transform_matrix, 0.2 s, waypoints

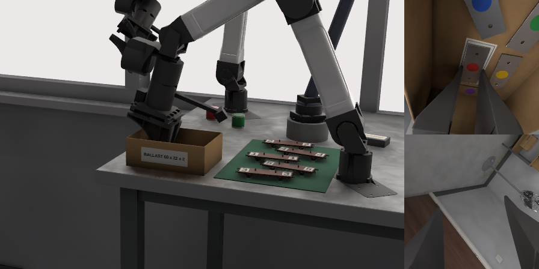R 325 -366 131, 56 53 -64, -17 83 53, 75. L 380 76 17, 21 -15 -97, 60 80 0, 21. Camera 790 1378 434, -34 -90 -27, -94 35 2
right matrix: -0.808 -0.173 0.563 0.325 0.190 0.828 0.528 -0.366 -0.557 0.533 -0.636 0.131; gripper: 0.075
left matrix: -0.776 0.595 0.209 0.380 0.575 0.803 -0.153 0.076 -0.259 0.002 -0.966 0.017; gripper: 0.021

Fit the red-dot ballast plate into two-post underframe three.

left matrix: -0.780 0.595 0.193 0.376 0.578 0.803 -0.142 0.079 -0.239 0.001 -0.971 0.036; gripper: 0.020
